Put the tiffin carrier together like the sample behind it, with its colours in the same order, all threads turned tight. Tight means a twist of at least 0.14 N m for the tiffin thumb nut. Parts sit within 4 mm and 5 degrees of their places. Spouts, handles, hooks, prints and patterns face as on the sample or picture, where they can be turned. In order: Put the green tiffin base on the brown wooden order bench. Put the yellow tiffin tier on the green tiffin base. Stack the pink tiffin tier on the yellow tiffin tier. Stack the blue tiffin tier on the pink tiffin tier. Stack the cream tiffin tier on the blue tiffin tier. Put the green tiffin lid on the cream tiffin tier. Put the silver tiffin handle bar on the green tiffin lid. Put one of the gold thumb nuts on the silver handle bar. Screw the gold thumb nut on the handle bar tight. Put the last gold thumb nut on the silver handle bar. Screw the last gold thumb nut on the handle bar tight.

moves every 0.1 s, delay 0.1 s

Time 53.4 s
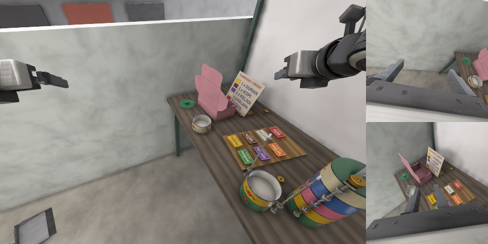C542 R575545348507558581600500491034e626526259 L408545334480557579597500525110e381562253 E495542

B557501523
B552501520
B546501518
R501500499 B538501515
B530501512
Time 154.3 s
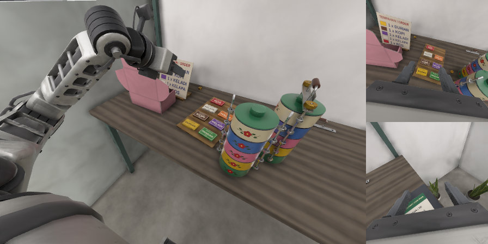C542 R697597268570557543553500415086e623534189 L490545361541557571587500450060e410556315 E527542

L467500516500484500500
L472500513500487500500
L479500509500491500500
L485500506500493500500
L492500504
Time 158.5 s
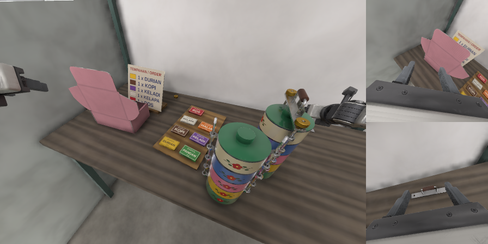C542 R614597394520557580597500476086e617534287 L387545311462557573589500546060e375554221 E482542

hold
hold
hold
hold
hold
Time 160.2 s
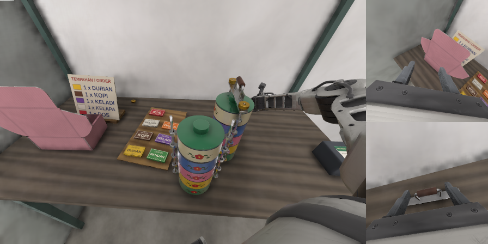C542 R593621421509557581599500489086e591548317 L378545296453557568582500557060e377554205 E475542

R499507499
hold
hold
hold
R501499500500500500460
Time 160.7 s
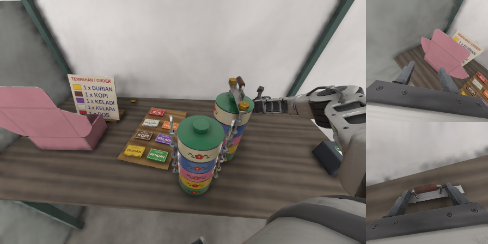C542 R593622420509557581599500489086e590550317 L378545296453557568582500557060e377554205 E475542

R501500500500500500460
R500500500500500500460
R500500500500500500490
R500500500500500500490
R500500500500500500490
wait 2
R500493501
R500481501
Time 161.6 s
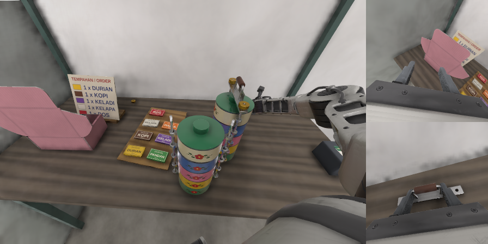C542 R593620421509557581599500489065e591549316 L378545296453557568582500557060e377554205 E475542

R497466499
R492456494500499500500
R486452489500497501500e526473482
R481453486500496501500e527482478
R477453484500495500500
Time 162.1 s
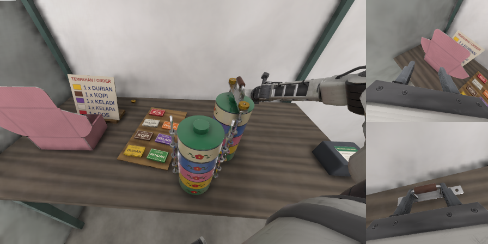C542 R588599417506557582600500492065e602535310 L378545296453557568582500557060e377554205 E475542

R475453484500495500500
R474453484500495500500
R475453484500495500500
R475453484500494500500
R475452484501494500500
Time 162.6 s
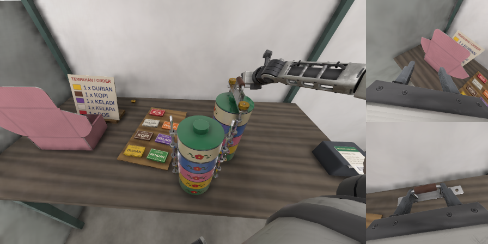C542 R574575408498558582600500502065e610531300 L378545296453557568582500557060e377554205 E475542

R475452484501495500500
R474454483500495500500
R472456481500495500500
R469459479500495500500
R466462478500495500500
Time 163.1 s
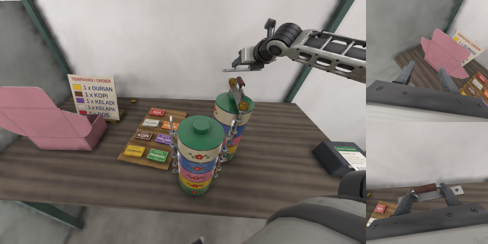C542 R558548396490558581599500512065e611529298 L378545296453557568582500557060e377554205 E475542

R464466476500495500500
R462471474500494500500
R460475472500494500500e493487507
R458479471500495500500e491485509
R456483470500495501500e489483510
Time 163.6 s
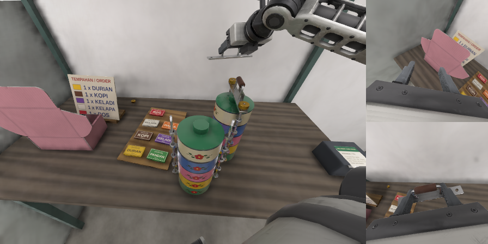C542 R538535383483557580598500521065e607523302 L378545296453557568582500557060e377554205 E475542

R455489470500494500500
R456493469500495500500
R455497468500495500500
R455499468500495500500
R455499469500495500500e474480515
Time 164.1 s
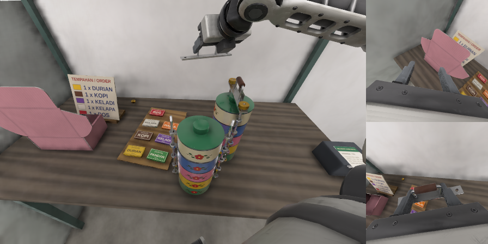C542 R514532366475557578595500531065e597514310 L378545296453557568582500557060e377554205 E475542

R454499469500495500500e470477514
R454499468500495500500e467478514
R455499468500495501500e464479513
R455500468500495501500e461479511
R455500468500495500500
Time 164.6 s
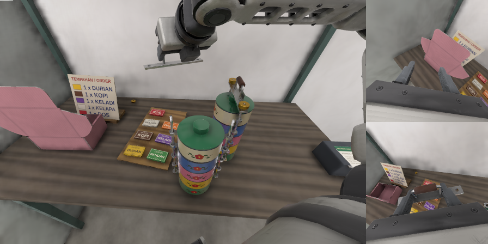C542 R487532347467557575592500540065e578502317 L378545296453557568582500557060e377554205 E475542

R455499468500495500500
R455499468500495500500
R455500468500495500500
R455500468500494500500e453486497
R455499468500494500500e453487493
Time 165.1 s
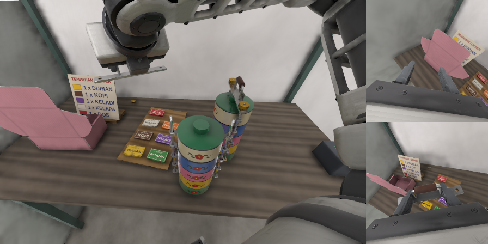C542 R462532330461558572587500548065e553493319 L378545296453557568582500557060e377554205 E475542

R455498468500495501500e453490491
R455499468500495501500
R456500468500495500500
R458500470500495500500
R463500473500496500500
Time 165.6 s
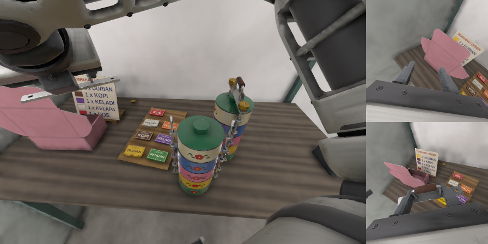C542 R438532313455558568583500556065e527490313 L378545296453557568582500557060e377554205 E475542

R470499478500496500500
R479499484
R488499491500498501500
R495499497
R499499500
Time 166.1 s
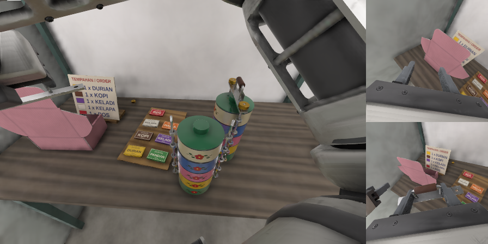C542 R430532307452558566581501559065e518491309 L378545296453557568582500557060e377554205 E475542

R500500500
hold
B498500497
B495500489
B490500477
B485501466
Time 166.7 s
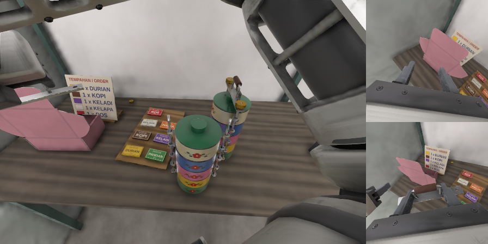C542 R430532307452558566581500559065e518491308 L378545296453557568582500557060e378554205 E475542

R502499500 L501499501 B480501455
B476501445
B473501437
R501499500 L501500500 B470502431
R500499500501501500500 L501500500 B468502426
